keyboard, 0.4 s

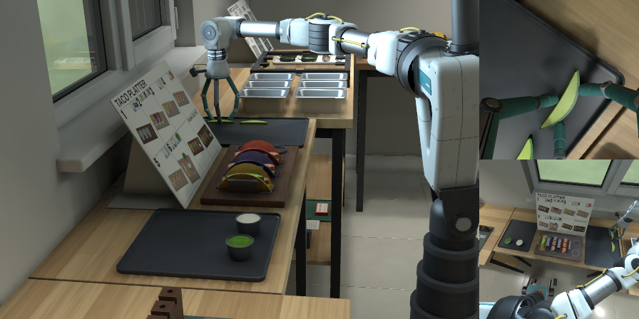R -89 596 1915, 0 100 0, 12 0 99, 36, tips 0 -8 200, 28 17 200, -28 17 200. Camera 614, -2 36 93, 100 4 0

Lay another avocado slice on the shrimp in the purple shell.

> d7 r58 s32 x15
